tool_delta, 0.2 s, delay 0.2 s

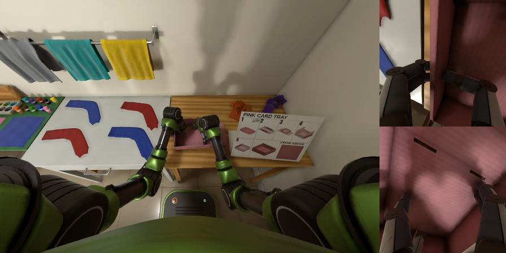R 67 761 422, 1 100 -2, 58 -2 -82, 126, tips 0 -73 147, 12 72 148, -12 71 148. L -99 763 417, -33 94 -2, 94 33 6, 2, tips 0 5 122, 12 -14 130, -12 -14 130. Base. Head 0 57. Camera 784, 0 84 54, 100 0 0

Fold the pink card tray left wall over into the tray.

R500500458499500500499t500498499i500502499m500503499 L500502507500500500498t500491495i500515492m500515493 B500500500
